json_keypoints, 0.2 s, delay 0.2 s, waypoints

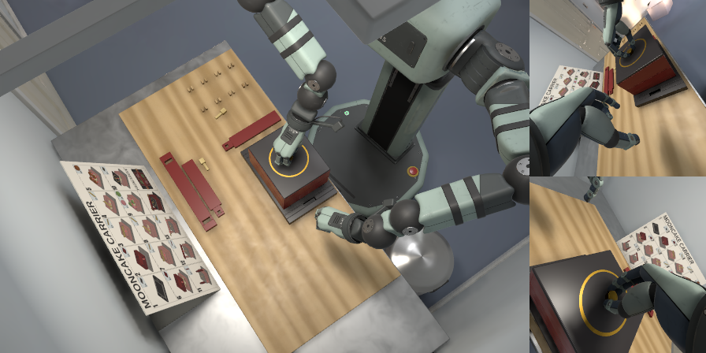R 460 -11 145, 0 1 -100, 99 12 0, 13, tips 12 25 105, 20 49 105, 4 51 105, -9 37 47. L 519 189 175, 1 0 -100, -29 96 0, 36, tips 13 -5 105, 13 -73 105, 5 -36 62, -8 -34 55. Base. Camera 806 310 1351, -21 -26 -94, -72 69 -3
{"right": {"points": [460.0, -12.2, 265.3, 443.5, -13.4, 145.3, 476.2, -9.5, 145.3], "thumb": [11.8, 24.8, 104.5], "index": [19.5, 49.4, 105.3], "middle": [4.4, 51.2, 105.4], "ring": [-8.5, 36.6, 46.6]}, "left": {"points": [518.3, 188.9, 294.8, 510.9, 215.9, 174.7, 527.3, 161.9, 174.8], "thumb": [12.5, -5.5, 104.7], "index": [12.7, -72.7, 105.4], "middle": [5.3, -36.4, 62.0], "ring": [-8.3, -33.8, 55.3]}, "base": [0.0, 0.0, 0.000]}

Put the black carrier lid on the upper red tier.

{"right": {"points": [460.1, -12.5, 265.3, 438.0, -14.3, 145.3, 481.9, -9.2, 145.3], "thumb": [11.9, 17.8, 104.7], "index": [19.8, 56.3, 105.6], "middle": [4.3, 58.7, 105.5], "ring": [-8.5, 36.7, 46.5]}, "left": {"points": [518.2, 189.2, 294.8, 510.6, 216.7, 174.7, 527.3, 161.8, 174.8], "thumb": [12.5, -5.6, 104.7], "index": [12.8, -73.0, 105.4], "middle": [5.3, -36.4, 62.1], "ring": [-8.3, -33.8, 55.4]}, "base": [-0.3, 0.0, 0.001]}
